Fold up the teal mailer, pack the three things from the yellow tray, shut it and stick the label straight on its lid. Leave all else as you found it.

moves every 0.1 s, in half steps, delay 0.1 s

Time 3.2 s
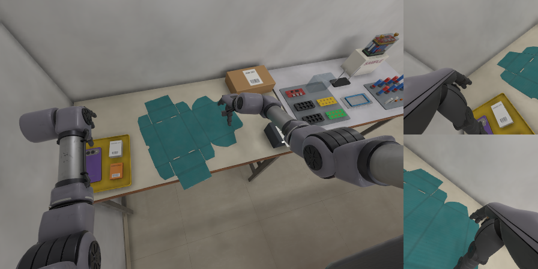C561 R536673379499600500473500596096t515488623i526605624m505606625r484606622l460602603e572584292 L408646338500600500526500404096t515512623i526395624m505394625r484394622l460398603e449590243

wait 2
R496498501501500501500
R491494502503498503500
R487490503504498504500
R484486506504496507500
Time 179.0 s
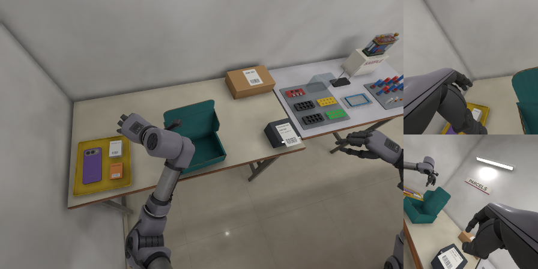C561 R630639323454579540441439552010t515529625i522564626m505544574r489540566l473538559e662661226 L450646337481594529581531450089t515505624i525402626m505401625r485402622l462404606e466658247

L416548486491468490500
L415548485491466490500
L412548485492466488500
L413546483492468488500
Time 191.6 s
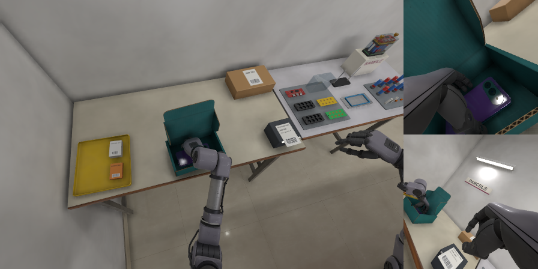C561 R630639323454579540441439552010t515529625i522564626m505544574r489540566l473538559e661661226 L503697338498600500534501406085t515504624i525404625m505404625r485405621l463409608e511675238

L499462499t500499500l499497499
L497444500
L497428497
L492422485504496502500
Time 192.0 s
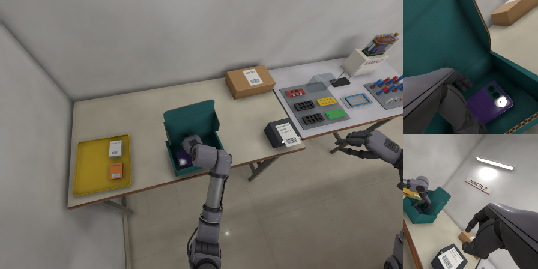C561 R630639323454579540441439552010t515529625i522564626m505544574r489540566l473538559e661661226 L503690338500600500534500406084t515503624i525404625m505404625r485404621l462405607e511674241

L482430465508494503500
L466458437515488505500
L448484417519482510500
L433496418516474510500
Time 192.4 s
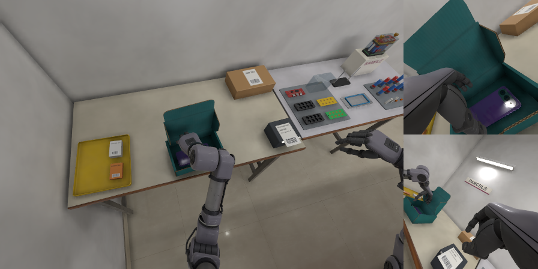C561 R630639324454579540441439552010t515529625i522564626m505544574r489540566l473538559e661661226 L498675331497600507539508408084t515503624i525404625m505404625r485404621l462405607e508675238

L421498431515468508500
L414498451512466508500
L412498461508464506500
L411500475505464506500
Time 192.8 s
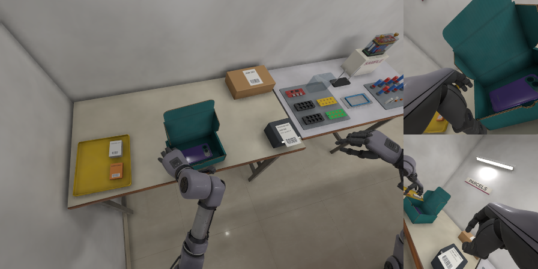C561 R630639323454579540441439552010t515529625i522564626m505544574r489540566l473538559e662661226 L482674316488598517557521421084t515503624i525404625m505404625r485404621l462405607e493677220

L411502490504462504500
L415504503503462503500
L416504510500464503500
L414504512500462503500
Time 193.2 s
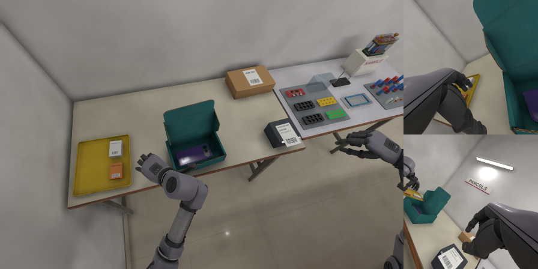C561 R630639323454579540441439552010t515529625i522564626m505544574r489540566l473538559e661661226 L462675312480597516576526440084t515503624i525404625m505404625r485404621l462405607e473670218

L417502515501464501500
L416502523502466496500
L417502536502466490500
L418502549501466486500
